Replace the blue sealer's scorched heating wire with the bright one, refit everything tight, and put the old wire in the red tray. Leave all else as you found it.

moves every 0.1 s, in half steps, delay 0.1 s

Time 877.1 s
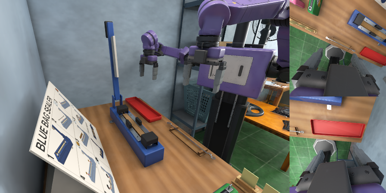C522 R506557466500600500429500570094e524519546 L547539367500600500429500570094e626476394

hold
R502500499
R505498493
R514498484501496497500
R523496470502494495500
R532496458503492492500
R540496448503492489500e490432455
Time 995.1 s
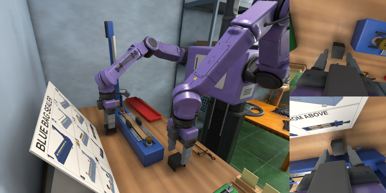C522 R460597398500600500451500587060e505513463 L531598350500600500452500588060e584478359

R498544501 L500540500
R500526500 L500524500498498501500
hold
hold
L500500500500500500500
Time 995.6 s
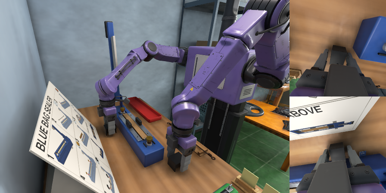C522 R460605398500600500451500587060e505518461 L532605350500600500451500587060e580482359

hold
R499500498500500500460 L500500500500500500460
R500500500500500500460 L500500500500500500460
R500498500500500500460 L500500500500500500460
R500498500500500500490 L500500500500500500490
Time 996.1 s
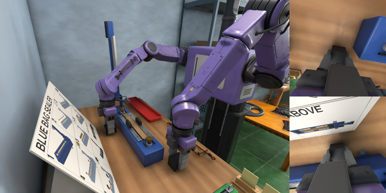C522 R460605398500600500451500587041e505518461 L532605350500600500451500587041e580482359

R500500500500500500490 L500500500500500500490
R500500500500500500490 L500500500500500500490
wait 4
R501462502 L496462502
R503424505 L489424506
R515390524e499416546 L467392515
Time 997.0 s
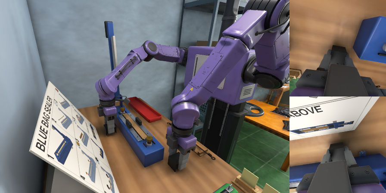C522 R460602398500600500451500587041e505514462 L531603350500600500451500587041e582479360

R529384548 L444386527
R543396575 L416400537
R552420592 L399420544
R552456592 L399452544e459526521
R547486582 L414482538e455534514
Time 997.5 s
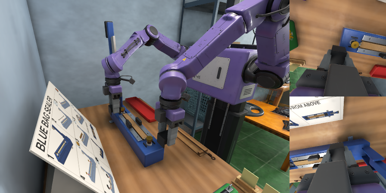C522 R467581411499600499451500587041e507492481 L516581356500600500451501587041e581477366

R532510553 L443508525e463532508
R517522527 L472522510e475522504
R506520508 L489520501e487512500
Le496506500
R501504502
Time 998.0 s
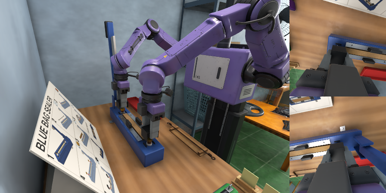C522 R472582420500600500451500587041e507489486 L506583360500600500451500587041e576481367

hold
R501500502
hold
R500502500 L501502502
R500506500 L503506501
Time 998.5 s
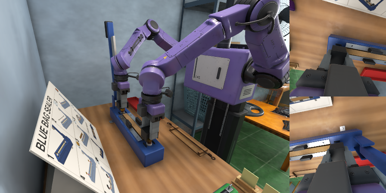C522 R472583420500600500451500587041e507489486 L506583360500600500451500587041e576482367

R500518500 L503520501
R500532500 L500532500
R500536500 L500538500
R500534500 L500534500
R500532500 L500532500
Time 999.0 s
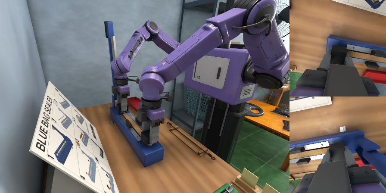C522 R472588420500600500451500587041e506491485 L506588360500600500451500587041e574484367

R500530500e489518497 L500530500
R500528500 L500530500
R500538500 L500538500
L500540500
R500534500 L500536500
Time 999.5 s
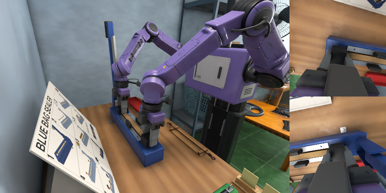C522 R472590420499600499451500587041e505493484 L506590360498600499451500587041e572485367

R500518500 L501518502
R500500500 L501500502
R500496500 L501498502
L501496502
hold
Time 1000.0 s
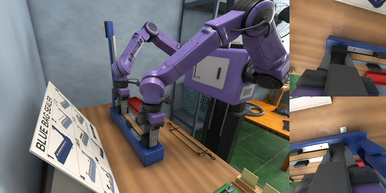C522 R472590420499600500451500587041e505492485 L506590360499600500451500587041e573485367

hold
R501500502500500500500 L501498502500500500500
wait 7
R501498502500500500519 L501498502500500500519
hold
R500500500 L501502502
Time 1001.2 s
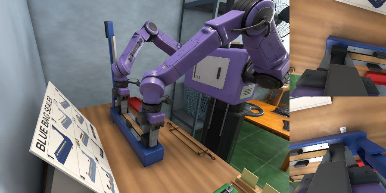C522 R472590420499600500451500587055e505492485 L506590360499600500451499587053e573484367

hold
hold
R502478499 L502490499
R503442501502502499500 L502472499499498498500
R528430497500522500500 L503454501
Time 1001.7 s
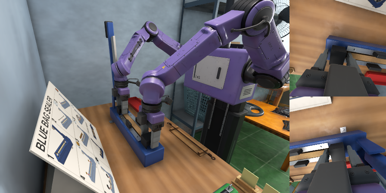C522 R472588420499600500451500587060e506490485 L506590360499600500451500587060e574484367

R570444491499550498500 L505440504
R580472490499556498500e533456499 L506448503
R554488492502540499500e505492513 L505468502
Re474524529
R508504498502510499466e467536533 L500498504
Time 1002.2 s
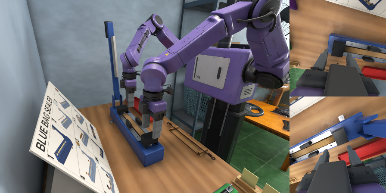C522 R484579418500600500478500598060e510484487 L508580361500600500450500587060e577479368

R542512494499532498500e490508512 L516490514
R591518489500562500500e525474483 L540480524500502500500
R629522483500584500500e553448454 L559472530
R641524481500592500500e568442440 L565472534
R638526480500594500500e580444432 L558476533
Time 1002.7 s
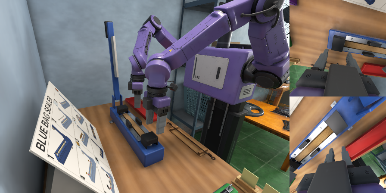C522 R499582416500600500515500599026e515480483 L514576365500600500451500587060e584473371

R633528483500596500500e587450425 L551482532
R631528484500594500500e596460425 L542484528
R627528484499588498500e597470427 L539486523502502499500
R607536485499576498500e583484434 L532488519
R580542490499560498500e564498440 L526490516
